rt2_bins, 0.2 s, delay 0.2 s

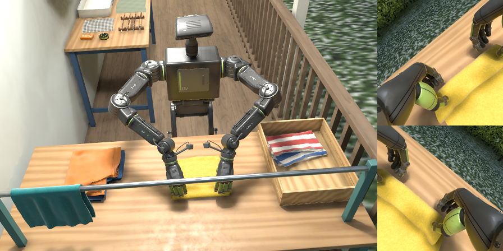R 596 -90 858, -6 13 -99, 98 19 -3, 33, tips 15 23 125, 21 70 125, 4 70 125, -13 71 122, -27 73 109. L 594 74 859, -6 -13 -99, -98 20 4, 32, tips 15 -24 124, 21 -70 125, 4 -71 125, -12 -71 122, -28 -73 109. Base. Camera 1586 -81 2119, -75 2 -66, 6 100 -3

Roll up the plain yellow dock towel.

0 129 128 128 127 129 128 169 128 128 128 128 128 128 128 128 128 128 128 128 128 128 128 129 128 128 127 130 128 169 128 128 128 128 128 128 128 128 128 128 128 128 128 128 128 128 128 128
